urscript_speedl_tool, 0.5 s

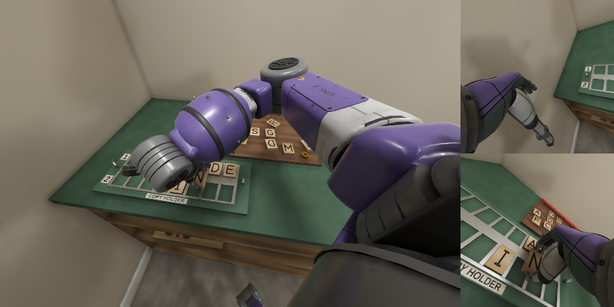R -95 382 264, 5 100 2, 15 -3 99, 49, tips 15 14 124, 24 78 125, 6 78 125, -10 43 56. L -471 200 90, 0 100 0, 64 0 -76, 96, tips 15 12 123, 21 -106 124, 4 -106 125, -13 -107 122. Base. Head -40 47. Camera 447, 0 73 68, 100 0 0

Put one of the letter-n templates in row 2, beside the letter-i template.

speedl(in_tool([0.020, -0.026, 0.016, -0.01, 0.00, 0.00]), a=5) # right
rq_move(164) # right
set_thumb([0.000, 0.000, 0.000]) # right
set_index([0.000, 0.000, 0.000]) # right
set_middle([0.000, 0.000, 0.000]) # right
set_ring([0.000, 0.000, 0.000]) # right
speedl(in_tool([0.000, 0.000, 0.000, 0.00, 0.00, 0.00]), a=5) # left
rq_move(0) # left
set_thumb([0.000, 0.000, 0.000]) # left
set_index([0.000, 0.000, 0.000]) # left
set_middle([0.000, 0.000, 0.000]) # left
set_ring([0.000, 0.000, 0.000]) # left
set_base([0.000, 0.000, 0.000])
set_head([0.00, 0.00])
